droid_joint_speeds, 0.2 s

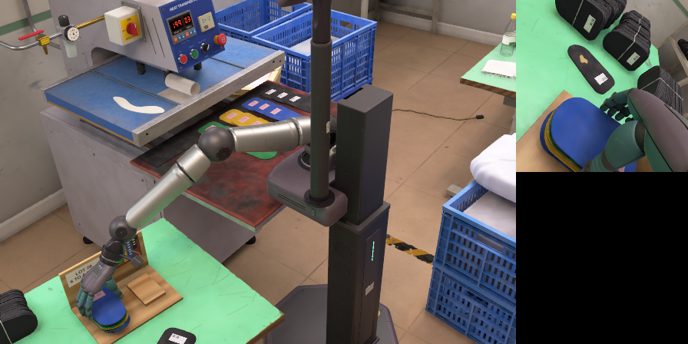R joints -72 78 -4 44 35 24 -43, 265 727 61, 0 3 -100, 4 100 3, 89, tips 15 -10 124, 21 94 125, 4 95 125, -13 93 121, -27 90 109. Torso joints 722. Base. Camera -865 1188 1296, 58 -57 -58, -72 -69 -5

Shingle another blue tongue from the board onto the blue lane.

[-0.06, -0.35, -0.10, 0.18, -0.07, 0.16, 0.16, 0.22, 0.000, 0.000, 0.000, 0.000, 0.000, 0.000, 0.000, 0.000, 0.000, 0.000, 0.000, 0.000, 0.000, 0.000, 0.000, 0.000, 0.000, 0.000, 0.00]
